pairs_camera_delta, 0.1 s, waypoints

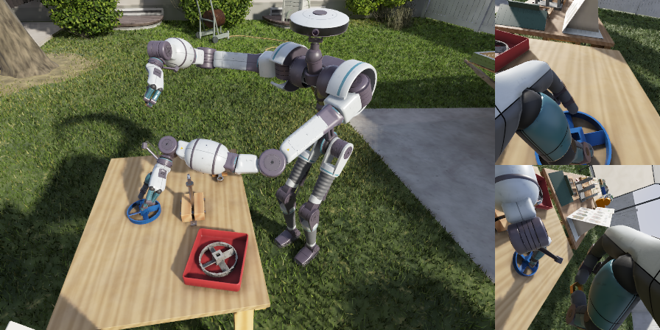R -436 -257 1266, -51 82 25, 38 48 -79, 5, tips 24 39 133, 28 72 136, 9 56 78. L -436 149 1223, -59 77 25, -39 -55 74, 34, tips 21 -21 153, 22 -95 154, 9 -55 93. Base. Camera 1786, 1 -81 -59

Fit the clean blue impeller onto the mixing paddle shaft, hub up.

R: position x=+0 y=+0 z=+0 rotation rx=+0.1 ry=-0.2 rz=-0.3 grip=-5 thumb thumb_x=+1 thumb_y=+9 thumb_z=-4 index index_x=+1 index_y=-9 index_z=-5 middle middle_x=+0 middle_y=+0 middle_z=+0 | L: position x=+0 y=+5 z=+4 rotation rx=+0.0 ry=+0.6 rz=+0.4 grip=-3 thumb thumb_x=+0 thumb_y=-3 thumb_z=+0 index index_x=+0 index_y=+3 index_z=+0 middle middle_x=+0 middle_y=+0 middle_z=+1
